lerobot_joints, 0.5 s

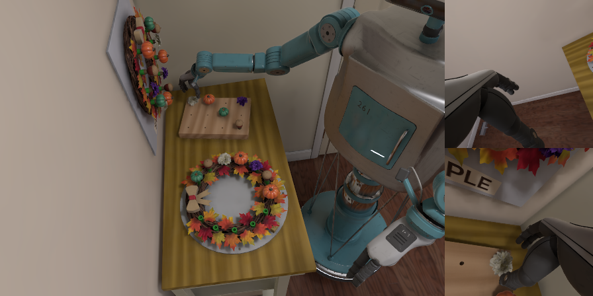R joints 9 41 29 68 9 -66 40, 353 -720 99, 0 0 -100, 31 -95 0, 65, tips 15 7 125, 21 87 125, 4 87 125. L joints 120 67 -108 134 67 -73 72, 421 250 357, 0 0 -100, -100 0 0, 96, tips 15 12 123, 21 -106 124, 4 -106 125. Torso joints 404. Base. Camera 743 291 1046, -27 -55 -79, -83 55 -10
{"right_j1.pos": 9.3, "right_j2.pos": 41.3, "right_j3.pos": 29.0, "right_j4.pos": 68.2, "right_j5.pos": 9.4, "right_j6.pos": -66.2, "right_j7.pos": 39.8, "right_grip.pos": 67, "right_thumb_x.pos": 15.3, "right_thumb_y.pos": 6.9, "right_thumb_z.pos": 124.6, "right_index_x.pos": 21.1, "right_index_y.pos": 86.6, "right_index_z.pos": 125.3, "right_middle_x.pos": 3.9, "right_middle_y.pos": 86.7, "right_middle_z.pos": 125.2, "left_j1.pos": 119.9, "left_j2.pos": 66.6, "left_j3.pos": -108.5, "left_j4.pos": 134.1, "left_j5.pos": 66.5, "left_j6.pos": -73.2, "left_j7.pos": 71.7, "left_grip.pos": 100, "left_thumb_x.pos": 15.2, "left_thumb_y.pos": 12.0, "left_thumb_z.pos": 123.1, "left_index_x.pos": 21.2, "left_index_y.pos": -105.7, "left_index_z.pos": 124.2, "left_middle_x.pos": 4.1, "left_middle_y.pos": -106.2, "left_middle_z.pos": 125.3, "t1.pos": 404.3, "forward.pos": 0.0, "left.pos": 0.0, "turn_left.pos": 0.0}

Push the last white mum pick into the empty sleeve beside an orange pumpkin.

{"right_j1.pos": 11.4, "right_j2.pos": 39.5, "right_j3.pos": 26.9, "right_j4.pos": 60.5, "right_j5.pos": 7.3, "right_j6.pos": -58.9, "right_j7.pos": 40.5, "right_grip.pos": 59, "right_thumb_x.pos": 15.3, "right_thumb_y.pos": 11.9, "right_thumb_z.pos": 124.6, "right_index_x.pos": 21.1, "right_index_y.pos": 81.6, "right_index_z.pos": 125.2, "right_middle_x.pos": 3.9, "right_middle_y.pos": 81.7, "right_middle_z.pos": 125.2, "left_j1.pos": 119.9, "left_j2.pos": 66.6, "left_j3.pos": -108.5, "left_j4.pos": 134.1, "left_j5.pos": 66.5, "left_j6.pos": -73.2, "left_j7.pos": 71.7, "left_grip.pos": 100, "left_thumb_x.pos": 15.2, "left_thumb_y.pos": 12.0, "left_thumb_z.pos": 123.1, "left_index_x.pos": 21.2, "left_index_y.pos": -105.7, "left_index_z.pos": 124.2, "left_middle_x.pos": 4.1, "left_middle_y.pos": -106.2, "left_middle_z.pos": 125.3, "t1.pos": 404.3, "forward.pos": 0.1, "left.pos": 0.0, "turn_left.pos": 0.0}
